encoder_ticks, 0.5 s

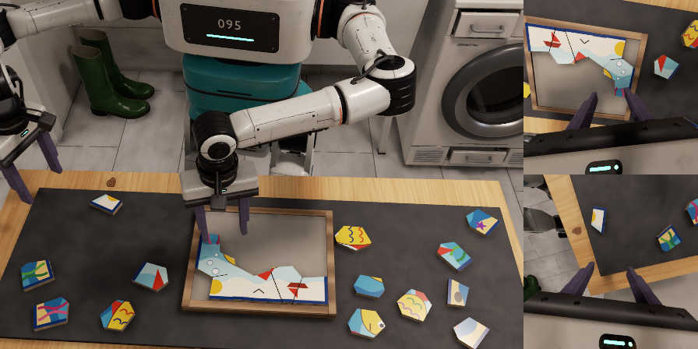R joints 84 59 -70 99 -90 105 -36, 462 -330 84, 0 0 -100, 97 -25 0, 77. L joints 104 18 -100 83 -77 86 87, 496 60 69, 0 0 -100, 40 -92 0, 64. Torso joints 356. Base. Camera 1047 241 916, -63 -12 -76, -19 98 0
3008,2722,1247,3174,1020,3243,1633,77,3226,2254,913,2993,1173,3030,3040,64,356,0,0,2048

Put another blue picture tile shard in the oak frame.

3009,2722,1248,3173,1020,3245,1633,77,3284,2515,859,3198,1177,3024,3349,63,355,0,0,2048
